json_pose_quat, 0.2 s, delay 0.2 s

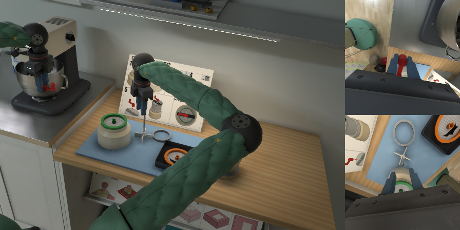R 785 -318 165, 0 1 -100, -85 -52 0, 36. L 735 60 255, 0 0 -100, 97 -25 0, 23. Camera -309 -424 872, 84 -2 -55, 4 -100 9
{"right": {"position": [0.785, -0.318, 0.165], "rotation": [0.003, -0.873, 0.488, 0.000], "gripper": 0.036}, "left": {"position": [0.735, 0.060, 0.255], "rotation": [0.000, 0.791, 0.612, 0.001], "gripper": 0.023}}

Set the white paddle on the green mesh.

{"right": {"position": [0.790, -0.334, 0.158], "rotation": [0.001, -0.873, 0.487, -0.001]}, "left": {"position": [0.735, 0.061, 0.255], "gripper": 0.000}}
